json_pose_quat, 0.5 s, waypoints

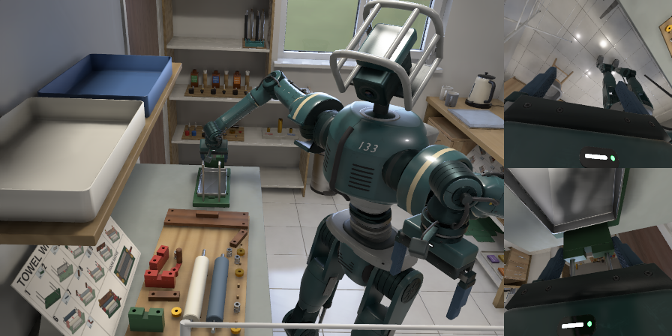R 120 -747 75, -27 -47 -84, 87 -50 0, 84. L 298 388 370, 0 0 -100, 0 -100 0, 110. Base. Camera 864 690 887, -48 -74 -47, -85 53 4
{"right": {"position": [0.120, -0.747, 0.075], "rotation": [0.141, 0.831, 0.479, -0.245], "gripper": 0.084}, "left": {"position": [0.298, 0.388, 0.370], "rotation": [0.000, 1.000, 0.000, 0.000], "gripper": 0.110}, "base": [0.000, 0.000, 0.000]}

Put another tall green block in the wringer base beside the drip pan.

{"right": {"position": [0.123, -0.742, 0.082], "rotation": [0.141, 0.830, 0.480, -0.245], "gripper": 0.096}, "left": {"position": [0.297, 0.388, 0.370]}}
